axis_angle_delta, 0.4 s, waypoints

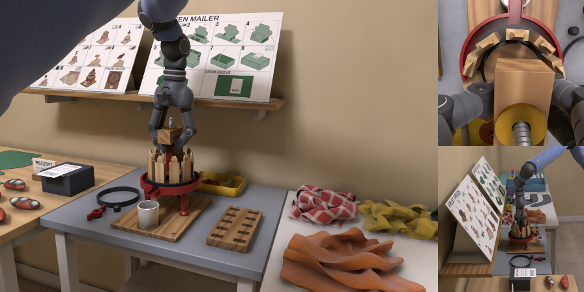R 707 -17 198, -2 3 -100, -29 96 4, 11, tips 0 -16 175, 15 17 177, -15 19 178. Base. Camera 141 -580 395, 79 56 -24, 59 -81 3

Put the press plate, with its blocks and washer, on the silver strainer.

position: 0.0 -0.1 -0.2; rotation: 0.96 0.27 -0.02 0.1; gripper: 1.8; thumb: 0.0 -0.4 0.0; index: 0.0 0.4 0.0; middle: 0.0 0.4 0.0
base: 0.0 0.1 0.0
